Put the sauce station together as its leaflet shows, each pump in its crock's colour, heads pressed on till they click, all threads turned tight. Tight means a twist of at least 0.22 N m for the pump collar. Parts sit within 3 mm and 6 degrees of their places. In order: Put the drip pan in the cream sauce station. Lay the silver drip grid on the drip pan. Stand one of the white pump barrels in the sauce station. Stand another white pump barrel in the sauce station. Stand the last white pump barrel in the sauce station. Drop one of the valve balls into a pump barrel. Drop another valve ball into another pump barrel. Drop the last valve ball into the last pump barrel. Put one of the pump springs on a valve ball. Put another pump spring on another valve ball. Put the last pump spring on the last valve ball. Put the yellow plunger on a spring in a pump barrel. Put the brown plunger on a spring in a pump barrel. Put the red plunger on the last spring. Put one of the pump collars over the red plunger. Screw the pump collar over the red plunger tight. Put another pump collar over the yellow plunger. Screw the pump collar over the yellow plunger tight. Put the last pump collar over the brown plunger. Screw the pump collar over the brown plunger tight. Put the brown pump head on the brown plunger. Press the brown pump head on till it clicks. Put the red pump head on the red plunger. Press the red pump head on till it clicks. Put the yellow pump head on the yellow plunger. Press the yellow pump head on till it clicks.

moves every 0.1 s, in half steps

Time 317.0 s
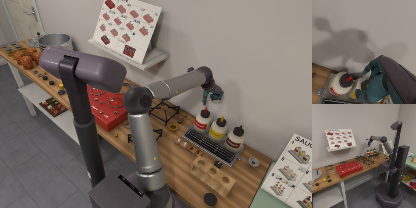C540 R577672465500600500579500562027t515517624i515575625m506543574r490540566l479539560e491612387

R410550556502446500500
R414558555502446500500
R422568551502448500500
R429578545500448500500
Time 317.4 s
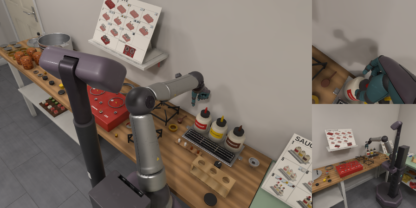C540 R564682474500600500557500582028t515517624i515576625m506543574r490540566l479539560e493610384

R435586540500448500500e533502512
R442594534500448500500e541506519
R452602529502448500500e552510525
R462606524502448500500e564512530
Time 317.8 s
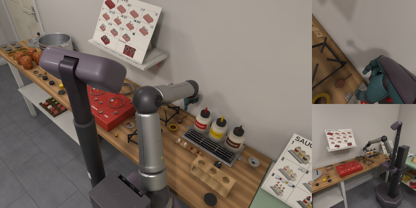C540 R554697480500600500532500595028t515517624i515576625m506543574r490540566l479539560e499611387

R473610516502448502500e574516533
R479606511502450500500
R488594505502456500500
R492574501502464500500
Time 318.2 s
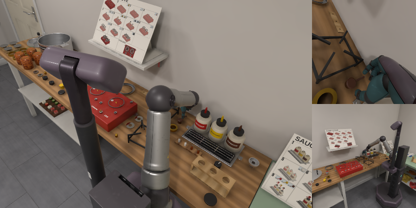C540 R551714482500600500506500600028t515517624i515576625m506543574r490540566l479539560e510614392

R498548500
R498524498500488500500
R500508498
hold
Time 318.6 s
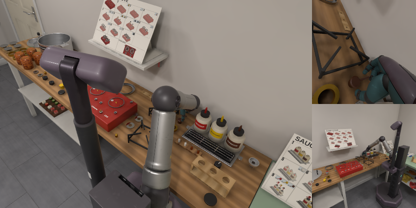C540 R551718482500600500499500600028t515517624i515576625m506543574r490540566l479539560e515615394

hold
R496510498
R490524495500502500500
R488538495
R490542495
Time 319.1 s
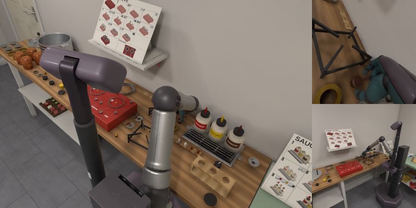C540 R550721482500600500499500600028t515517624i515576625m506543574r490540566l479539560e516616395

R496538496
R498528496t500506500i500496500
R500516498
Ri500496500
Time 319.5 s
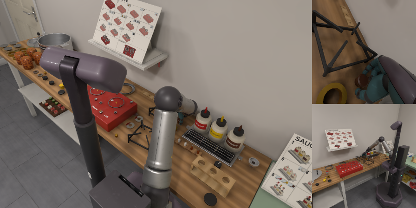C540 R549726482500600500500500600025t515519624i515575625m506543574r490540566l479539560e518618397

Rt500504500i500496500
Rt500504500i500496500
Rt500504500i500496500
Rt500504500i500496500
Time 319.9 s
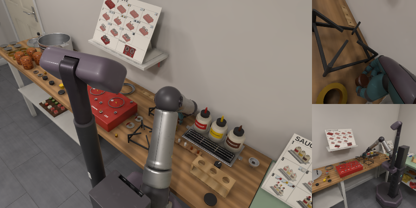C540 R549727482500600500500500600017t515525624i515570625m506543574r490540566l479539560e518618397

Rt500504500i500496500
Rt500504500i500496500
Rt500505499i500495499
Rt501513496i502487496m500500497r500500498l500501498
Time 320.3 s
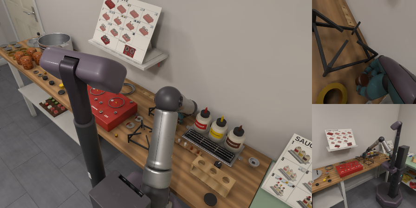C540 R549727482500600500500500600014t515527625i515568626m506543574r490540566l479539560e518618397

R500494496t502521493i503479493r500500497l501500497
R499474492502498500500t502521493i503479493m500500497
R497448486502494500500t502521493i503479493m500500497r500500497l501501497
R489424459500488500500t501521493m500500497r500500497l501501497e477462448
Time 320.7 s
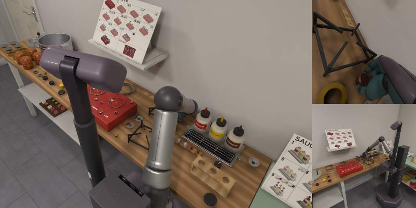C540 R549724482500600500499500600011t516530624i516566625m506543571r490540563l479539557e517616395

R481414431500482500500m500500497e475448424
R470420400500478502500m500500497r500500497l500500498
R466434380500476502500
R463452367500474500500t503521493m500500497r500501497l500500498
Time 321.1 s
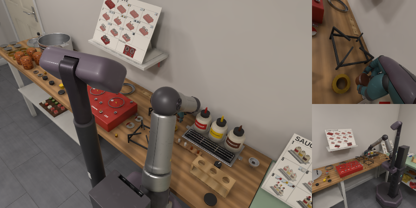C540 R545712469500600501488499599011t515530624i517566625m506544567r491540559l479540554e514608382

R459466361500474500500
R457478359500474500500m500500497l500501498
R457488357498474500500
R457498355498474500500m500501498r499501499
